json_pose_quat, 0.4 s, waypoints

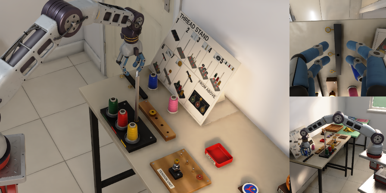R 713 -582 70, 1 0 -100, 30 -95 0, 36, tips 18 -26 147, 18 26 147, -18 26 147, -18 -26 147. Camera -892 -281 1363, 73 -17 -66, -20 -98 3
{"arm": {"position": [0.713, -0.582, 0.070], "rotation": [0.001, 0.989, 0.151, 0.004], "gripper": 0.036, "thumb": [0.018, -0.026, 0.147], "index": [0.018, 0.026, 0.147], "middle": [-0.018, 0.026, 0.147], "ring": [-0.018, -0.026, 0.147]}}

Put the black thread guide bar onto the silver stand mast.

{"arm": {"position": [0.714, -0.583, 0.026], "rotation": [0.002, 0.989, 0.151, 0.004], "gripper": 0.035, "thumb": [0.018, -0.025, 0.147], "index": [0.018, 0.025, 0.147], "middle": [-0.018, 0.024, 0.147], "ring": [-0.018, -0.025, 0.147]}}
